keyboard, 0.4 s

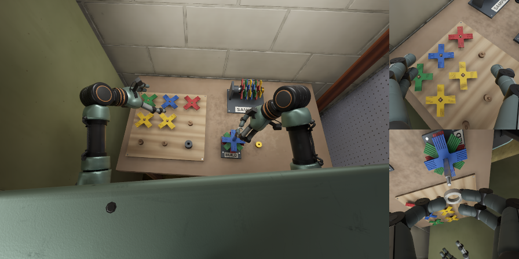R 170 620 280, -39 92 1, -27 -11 -96, 18, tips 0 -20 130, 12 18 131, -12 13 130. L -170 608 414, 51 73 45, 60 7 -79, 114, tips 0 66 146, 12 -65 147, -12 -65 147. Base. Head -4 66. Camera 809, 0 91 41, 100 0 0

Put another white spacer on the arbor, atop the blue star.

R> a2 w2 x2 thumb 0 -2 0 middle 0 1 0 L> a2 f1 w2
